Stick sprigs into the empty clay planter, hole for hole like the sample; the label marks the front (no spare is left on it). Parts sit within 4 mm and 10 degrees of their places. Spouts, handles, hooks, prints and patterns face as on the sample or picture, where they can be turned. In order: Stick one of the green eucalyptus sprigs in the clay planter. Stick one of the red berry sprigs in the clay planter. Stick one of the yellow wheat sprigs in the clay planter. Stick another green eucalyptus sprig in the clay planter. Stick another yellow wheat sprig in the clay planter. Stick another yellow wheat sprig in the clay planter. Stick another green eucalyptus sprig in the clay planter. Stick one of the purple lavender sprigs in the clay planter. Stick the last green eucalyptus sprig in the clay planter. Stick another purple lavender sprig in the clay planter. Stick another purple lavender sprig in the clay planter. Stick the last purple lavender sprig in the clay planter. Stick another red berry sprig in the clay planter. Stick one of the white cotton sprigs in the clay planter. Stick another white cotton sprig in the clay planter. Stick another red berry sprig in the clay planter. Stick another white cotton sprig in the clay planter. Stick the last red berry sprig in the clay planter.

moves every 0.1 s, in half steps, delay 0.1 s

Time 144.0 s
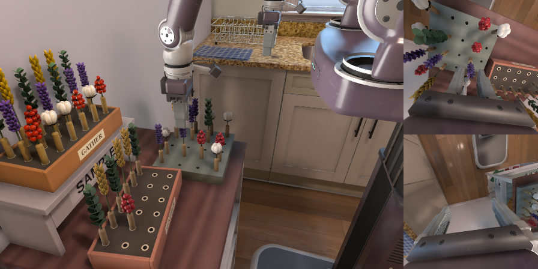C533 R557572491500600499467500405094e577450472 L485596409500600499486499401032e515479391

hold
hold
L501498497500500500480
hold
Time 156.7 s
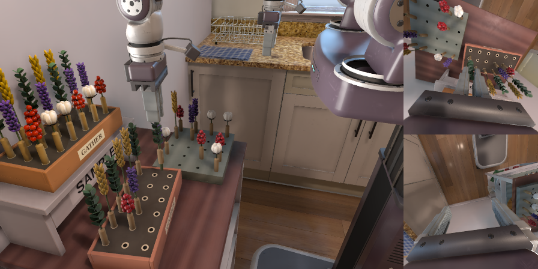C533 R557572490500600499467500405094e578451471 L471576379501600500486500401014e515466369

L472502428499500503500
L482506451
L490506469
L497508486
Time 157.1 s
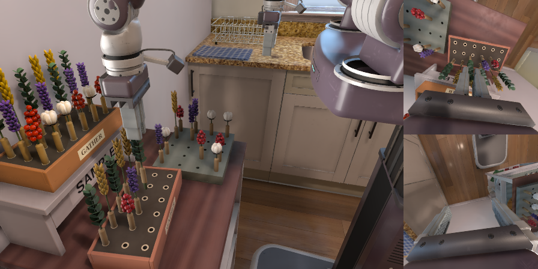C533 R557572490500600500467500405094e578451470 L464577363500600500486500401014e512469360

L500510496
hold
L503502501
hold
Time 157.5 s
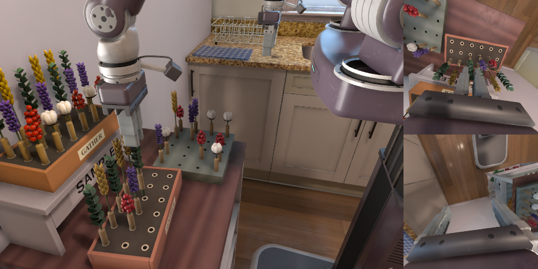C533 R557572490500600500467500405094e578451470 L464579362500600500486500401014e511470360

hold
L502498499
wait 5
L503498501
hold
hold
hold
L504500498
L505504497
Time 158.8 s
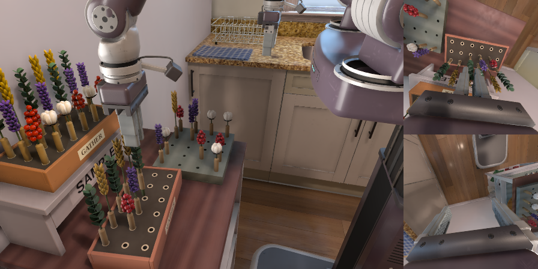C533 R557572490500600500467500405094e578451470 L464579362500600500486500401014e511470360

L505510497
L504514500
L503520501
L502524499
